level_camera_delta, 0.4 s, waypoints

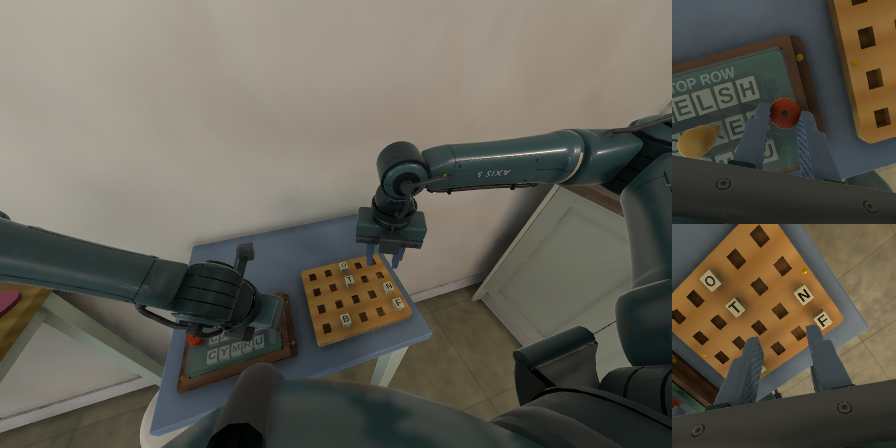R 94 353 297, 2 100 8, 99 -1 -15, 40. L -136 427 217, 6 94 34, 98 1 -18, 25. Base. Camera 495, 0 65 76, 100 0 0

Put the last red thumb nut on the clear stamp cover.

R500500501500500500500 L500506500499500501512 B500500500
